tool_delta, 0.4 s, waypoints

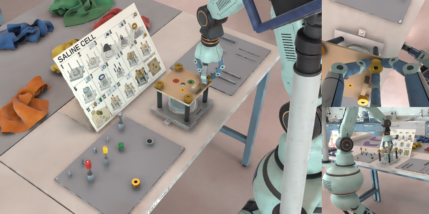R 155 965 1128, 0 100 0, 65 0 -76, 24, tips 0 -19 146, 18 11 146, -17 11 147. Base. Camera 1100, 0 70 71, 100 1 0

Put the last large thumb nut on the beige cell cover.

R501499500500500474504t500497500i503501500m497502500 B500500500
